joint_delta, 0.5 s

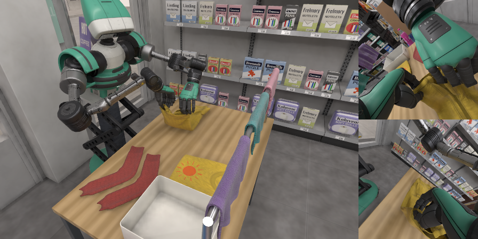R joints 73 47 -54 115 94 -77 -27, 442 -62 142, 1 0 -100, 4 100 0, 2, tips 16 42 122, 21 57 124, 4 61 124, -12 57 122, -28 59 109. L joints 85 14 -60 73 87 -78 -36, 565 -60 144, 0 0 -100, -4 100 0, 0, tips 16 -41 123, 21 -56 125, 5 -56 125, -13 -52 121, -27 -54 109. Torso joints 173. Base. Camera 951 -848 666, -39 74 -55, 89 46 -2

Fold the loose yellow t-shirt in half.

R540406470474453489569498t500502499i500497499m500500500r500500500l500500500 L485573535548529467474499t500494498i500505498m500502499r500500500l500499500 B500500500
